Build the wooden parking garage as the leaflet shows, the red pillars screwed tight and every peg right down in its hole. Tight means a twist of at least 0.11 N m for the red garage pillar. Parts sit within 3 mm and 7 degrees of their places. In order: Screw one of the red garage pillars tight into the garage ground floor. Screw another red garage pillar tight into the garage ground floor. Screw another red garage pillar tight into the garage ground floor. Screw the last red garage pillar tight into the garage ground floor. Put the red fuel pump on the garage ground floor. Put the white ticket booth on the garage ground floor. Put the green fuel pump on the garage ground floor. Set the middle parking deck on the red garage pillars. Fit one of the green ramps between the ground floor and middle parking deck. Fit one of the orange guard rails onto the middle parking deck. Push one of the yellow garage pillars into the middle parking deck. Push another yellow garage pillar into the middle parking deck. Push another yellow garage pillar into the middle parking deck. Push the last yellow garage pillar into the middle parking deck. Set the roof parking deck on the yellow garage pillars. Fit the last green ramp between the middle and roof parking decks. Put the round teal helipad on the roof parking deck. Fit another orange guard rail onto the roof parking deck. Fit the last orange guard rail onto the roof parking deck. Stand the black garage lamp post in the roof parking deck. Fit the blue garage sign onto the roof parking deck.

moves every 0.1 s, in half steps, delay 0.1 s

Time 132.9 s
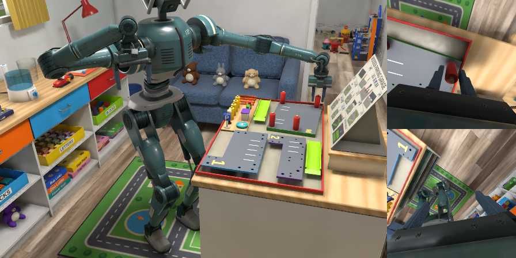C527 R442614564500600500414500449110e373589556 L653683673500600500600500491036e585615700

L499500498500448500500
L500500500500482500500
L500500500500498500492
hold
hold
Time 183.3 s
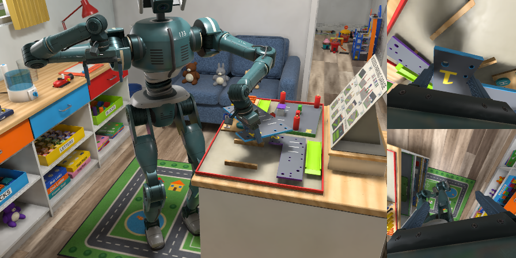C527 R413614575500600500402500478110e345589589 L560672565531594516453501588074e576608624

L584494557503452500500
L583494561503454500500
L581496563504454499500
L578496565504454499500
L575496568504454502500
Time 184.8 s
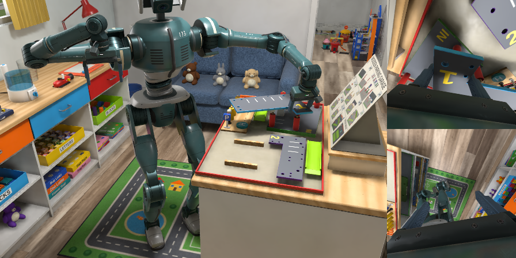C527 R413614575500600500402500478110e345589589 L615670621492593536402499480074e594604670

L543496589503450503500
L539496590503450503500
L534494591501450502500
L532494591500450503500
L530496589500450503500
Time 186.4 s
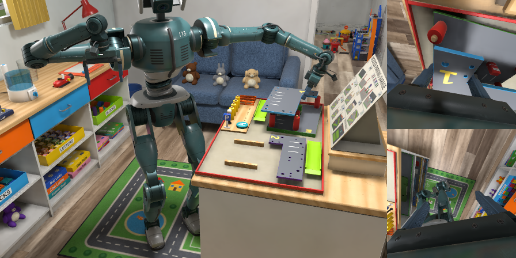C527 R413614575500600500402500478110e345589589 L634673670465593515461500408074e591599697

L504496502
L516496507497500500500
L527498511
L536500515497500500500
L534504513
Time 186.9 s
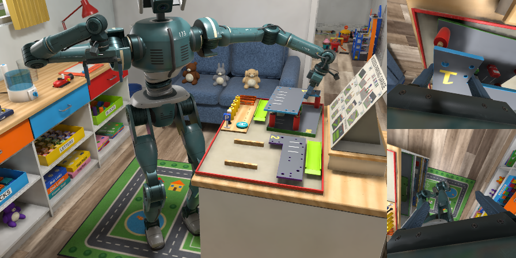C527 R413614575500600500402500478110e345589589 L638673671466593513462499408074e591600695

L523510509499498498500
L509510505
hold
hold
hold
hold
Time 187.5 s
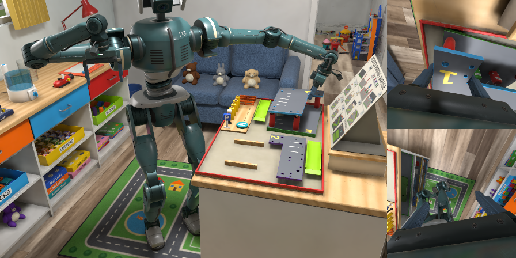C527 R413614575500600500402500478110e345589589 L643675673468594513462500407074e592603690

hold
hold
L497496497
hold
L497498500
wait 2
L498502501500502503500
L498508501
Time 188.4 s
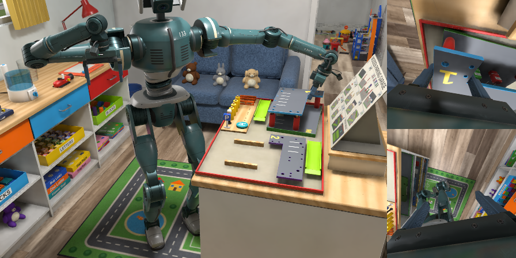C527 R413614575500600500402500478110e345589589 L642675673468594513462499407074e592603690

L500514500
L499516498
L499516498
L500512500
L497502500
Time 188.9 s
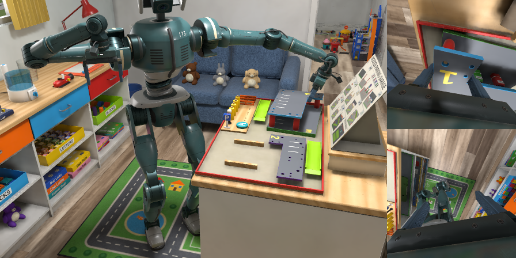C527 R413614575500600500402500478110e345589589 L643679673467594514462500408075e592605688

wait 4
L500498500
hold
hold
hold
L500500500500500500510
L500500500500500500508
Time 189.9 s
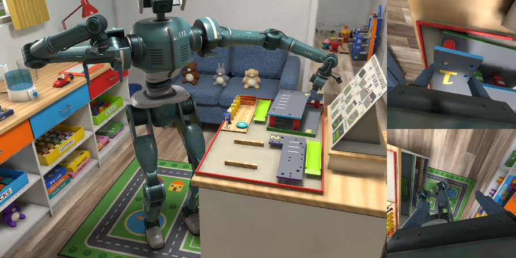C527 R413614575500600500402500478110e345589589 L642679673467593514462500408074e592605688

hold
hold
L502498499
L509494495
L513484494
L510470497
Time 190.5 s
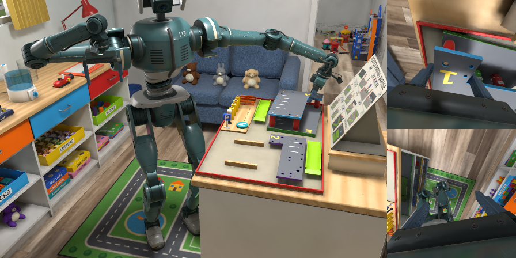C527 R412614575500600500402500478110e345589589 L643678673467593514462500408082e593605686

L497458497500504500500
L481452495499512498500
L463458490497522497460
L441474482499534496460
L423492476499544496460
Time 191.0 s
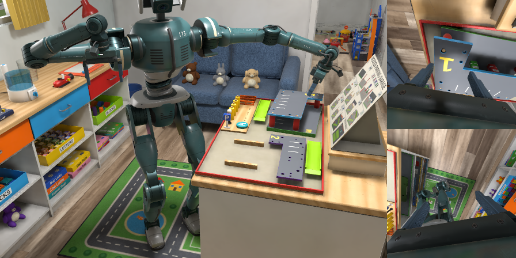C527 R412614575500600500402500478110e345589589 L639668671470594516451500413077e590598698

L407502473496552495460
L396506469495556497460
L392506468493560498462
L392506465493560498500
L392508465493560498500
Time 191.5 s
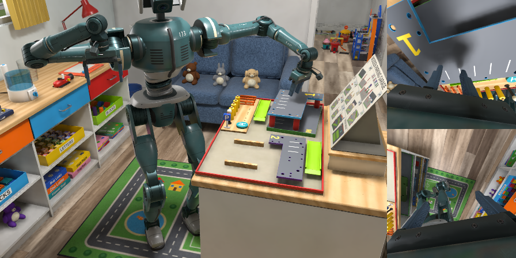C527 R412614575500600500402500478110e345589589 L616668664484596524418500442037e585592710

L392508465493560498500e492498515
L392508465492560499500
L392506465492560499500
L392506465493560501500
L398508465493558501500
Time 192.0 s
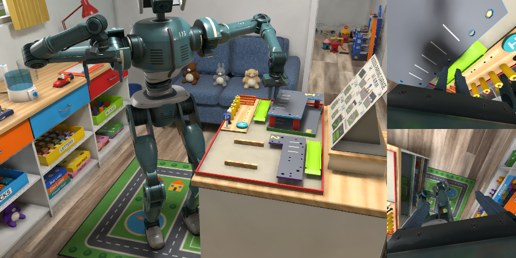C527 R412614575500600500402500478110e345589589 L588670655499598522400501494017e583591713

L416520471494548502500
L439534480495534504500
L467538489497518503500
L488534495
L499520498
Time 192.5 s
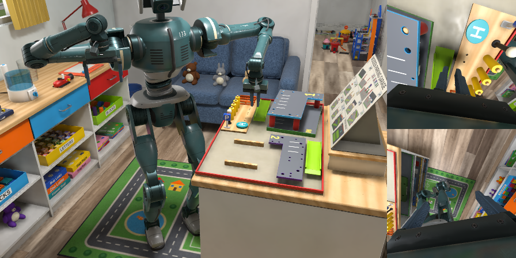C527 R413614575500600500402500478110e345589589 L569677648506599516405500532017e587595705

hold
hold
hold
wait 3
L503500500
hold
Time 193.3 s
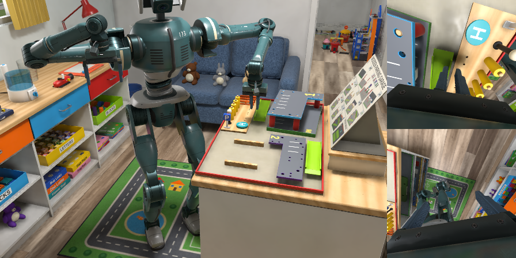C527 R412614575500600500402500478110e345589589 L569678648505599516405500531017e587595705

hold
hold
L500512500
L500524500
L501534502
L501538502
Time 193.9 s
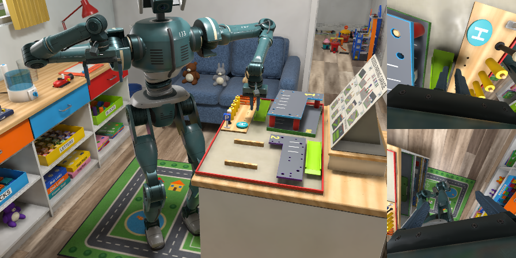C527 R412614575500600500402500478110e345589589 L569682648505599516405500531017e588596703

L500536500
L498526501
L500514500
hold
hold
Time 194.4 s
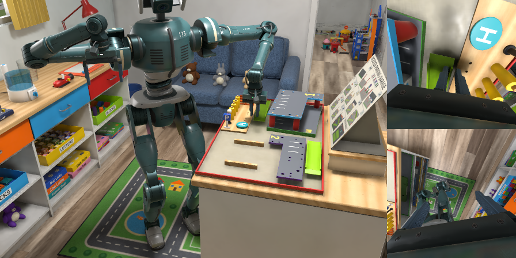C527 R412614575500600500402500478110e345589589 L569688648505599516405500531017e589598701

L500500500502500499483
hold
hold
hold
hold
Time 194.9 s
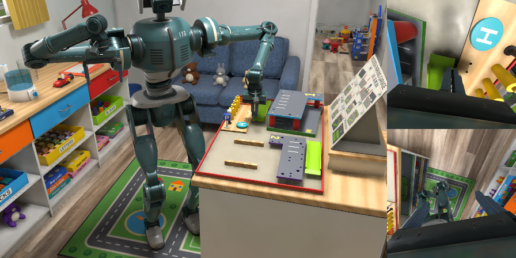C527 R412614575500600500402500478110e345589589 L569689648506598517405500531003e589599701

hold
L500482500
L500462500
L500440500
L498424501
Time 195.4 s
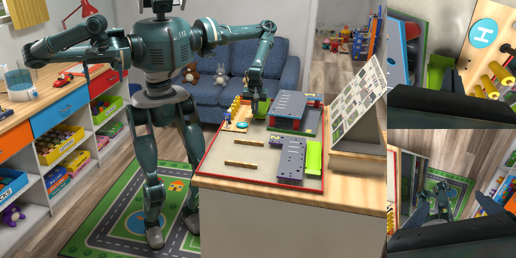C527 R413614575500600500402500478110e345589589 L569683648506598517405500531003e589597702

L501412502
L504410502500496500500
L515416503498482501500e482490531
L529426504497466503500
L544446502494452502500
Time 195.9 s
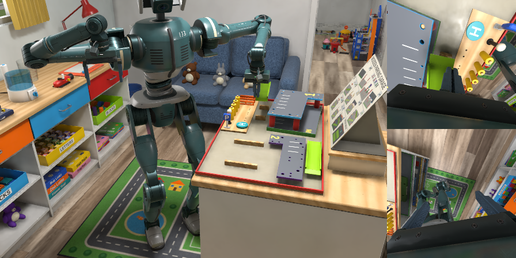C527 R412614575500600500402500478110e345589589 L572661648504599516403500523003e584592711

L552468503496446501500
L555480503494442499500
L555486503493440498500
L555488503493440498500
L555490503495442497500
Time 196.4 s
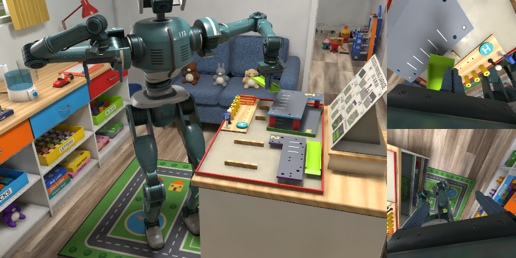C527 R412614575500600500402500478110e345589589 L585653649497599510404500472003e580590718

L555488503495442497500e495504504
L555488503495442497500e495504507
L557488502496442495500e498502504
L558488504496442495500e500500500
L558488504496440495500e502502499
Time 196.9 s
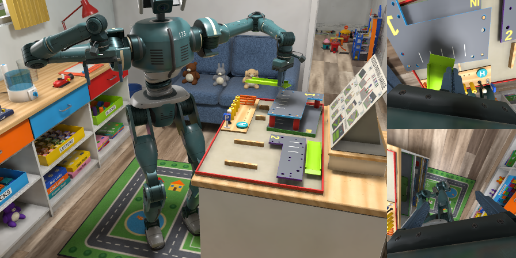C527 R412614575500600500402500478110e345589589 L600650650496600503433500426003e578590720

L558488504496440493500e502500499
L555488503498442494500e505500493
L556488505498442494500e506504492
L558488507499442493500
L558488507499440493500
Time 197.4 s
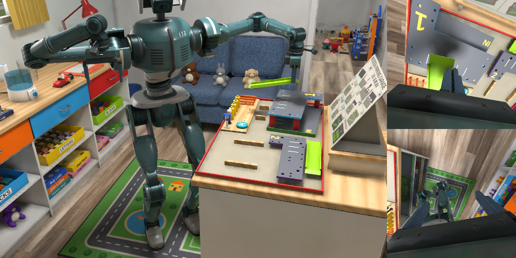C527 R413614575500600500402500478110e345589589 L617647652502600499487500401003e580590718

L556488505501440494500
L556488505502442493500
L558488507502442493500
L558488507502442493500
L556488508503442495500
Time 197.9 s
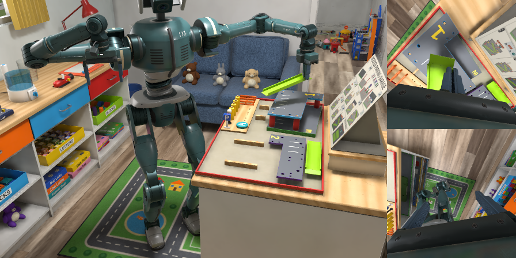C527 R413614575500600500402500478110e345589589 L631644653508600502535500406003e583591714

L556488508503440495500
L556488508503440495500
L556490508505442496500
L555500509506442495500
L550518507506444495500
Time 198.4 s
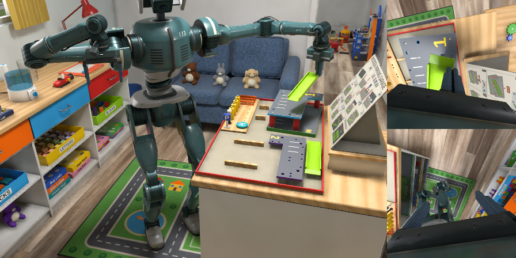C527 R412614575500600500402500478110e345589589 L646641655509599511579500438003e588594704

L538558505503460497500
L523592502502476499500
L508600501
L502588499500498500500
L500566500
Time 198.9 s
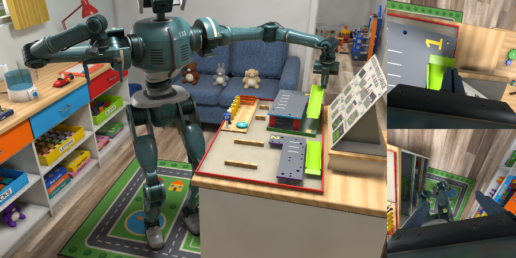C527 R413614575500600500402500478110e345589589 L653660656507598516592500462003e591598695

L500544500
L500520500
hold
hold
L497498500
L497502503
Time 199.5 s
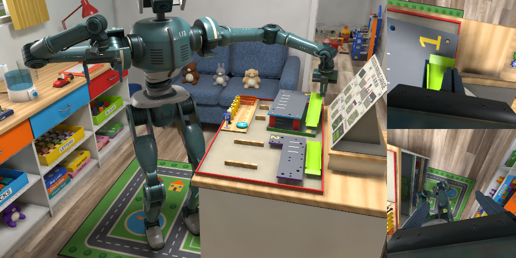C527 R412614575500600500402500478110e345589589 L653668656507598516592500461003e591600694

L494506505
L492506506498500501500
L492506506
L495512504
L498518501
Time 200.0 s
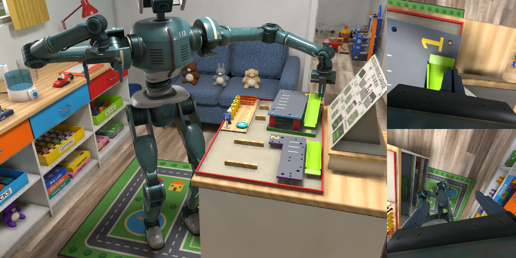C527 R412614575500600500402500478110e345589589 L651670658507599515592500461003e591599696

L500520500
L500520500
L500516500
L500512500
L500508500500500503500
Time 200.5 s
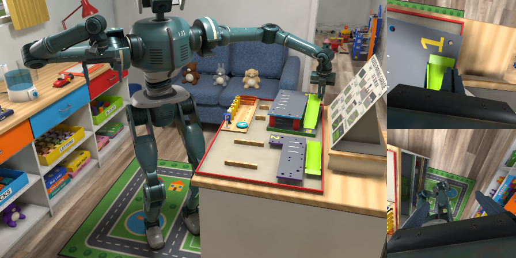C527 R412614575500600500402500478110e345589589 L651671658507598516592500461003e591600695

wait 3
L500506500
hold
L500508500
hold
hold
L500506500
hold
hold
L500508500
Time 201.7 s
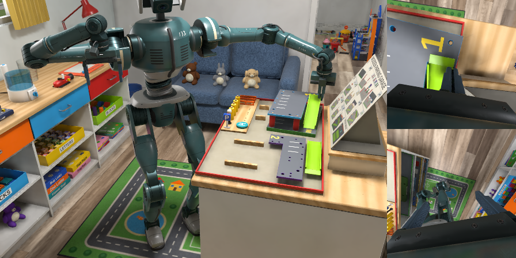C527 R412614575500600500402500478110e345589589 L651671658506598517592501461003e591600695

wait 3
L498508501
L501506502
L503506500
L502508499
hold
L500506497
L499506496
L497508497
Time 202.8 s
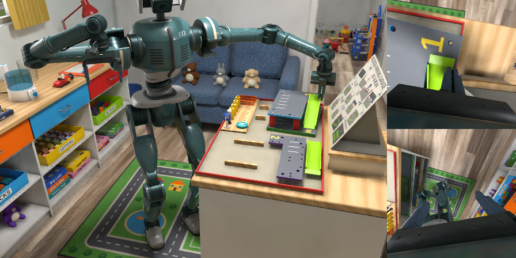C527 R412614575500600500402500478110e345589589 L651671658506598517592501462003e591600694

L496506498
hold
L497508500
L498508501
L501508504
L501506504
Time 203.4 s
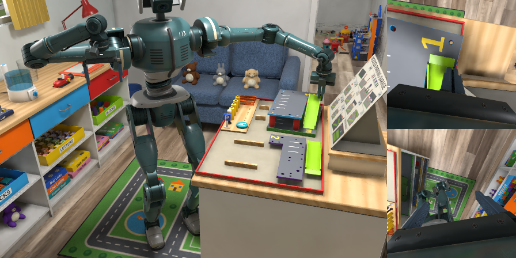C527 R412614575500600500402500478110e345589589 L651671658507598517592500461003e591600695

L502506506
L504508505
L505508503
L506506501
L506506498
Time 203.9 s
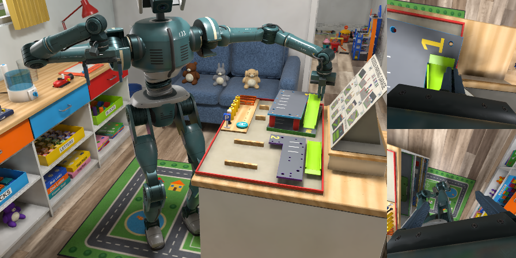C527 R412614575500600500402500478110e345589589 L651671658506598517592501462003e591600695

L503508495
L502506493
L501506492
L498506491
L495508491
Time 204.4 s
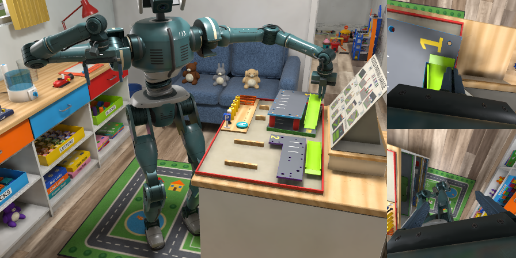C527 R412614575500600500402500478110e345589589 L652671658506598517592501462003e591601694

hold
L501500502
L503500500
L503504500
L500506500497500500500
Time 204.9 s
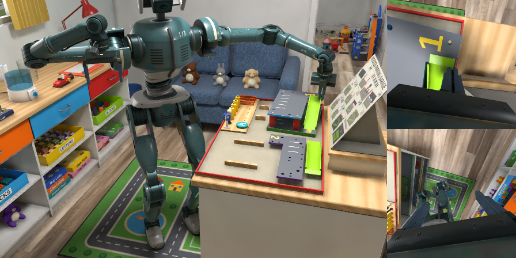C527 R412614575500600500402500478110e345589589 L651672657506598516592501461003e591601694

L500508500
L500508500
L499508498497500500500
L499510498
L499510498497500503500
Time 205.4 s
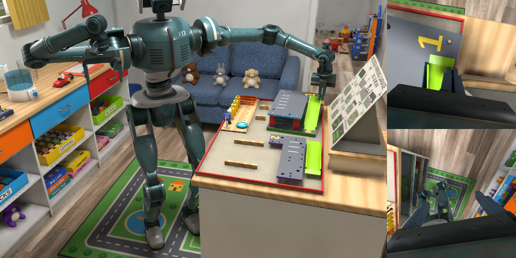C527 R412614575500600500402500478110e345589589 L652673657506599515592500461003e591601694

hold
L499508498498502501500
hold
L500508500501502502500
L500502500500500500500
hold
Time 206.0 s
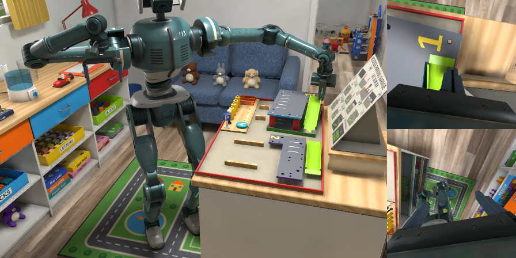C527 R412614575500600500402500478110e345589589 L651673657505599515592501461003e591601694

hold
hold
hold
L500502500500500500514
hold
hold
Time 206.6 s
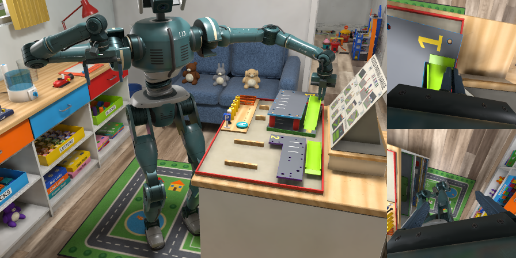C527 R412614575500600500402500478110e345589589 L651673657506599515592501461008e591601694

L500502500
L500494500
L500480500
L494468499500506500504
L481466493497522500500
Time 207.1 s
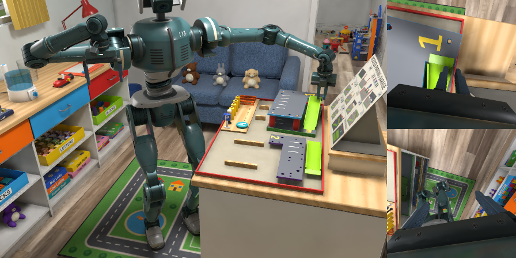C527 R413614575500600500402500478110e345589589 L651671657506599515592501461017e591600694

L463474484496542501500
L448488478497558503500
L440498475497566503500
L437502475497570503500
L436500473497570505500
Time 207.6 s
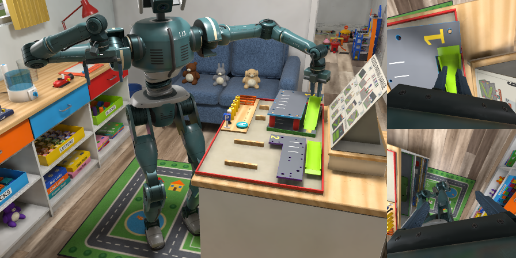C527 R412614575500600500402500478110e345589589 L640666652510599508564500424021e588594704

L436500473497570505500
L434500474497570505500
L435500476499570506500
L434500474499570506500
L434500474499570506500
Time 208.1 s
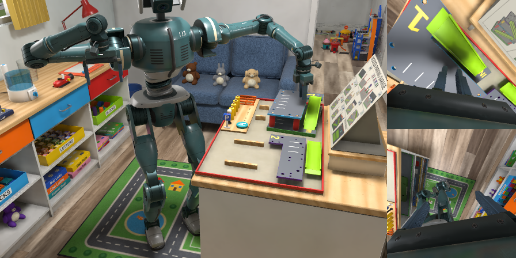C527 R412614575500600500402500478110e345589589 L624666646508600501512500401021e586591708

L435500476501570504500
L435500476501570504500
L433502476501570504500
L434502477502570506500
L438500479504566505500
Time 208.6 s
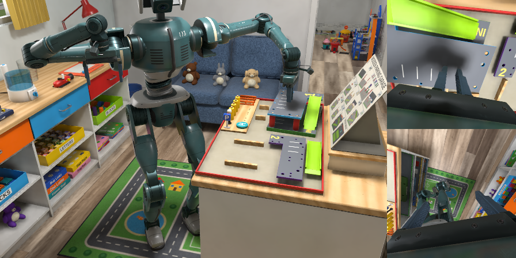C527 R412614575500600500402500478110e345589589 L606666639504600498449500414021e585590709

L445500481503558503500
L457500483501546502500
L471500490501532502500
L482500494501520502500
hold
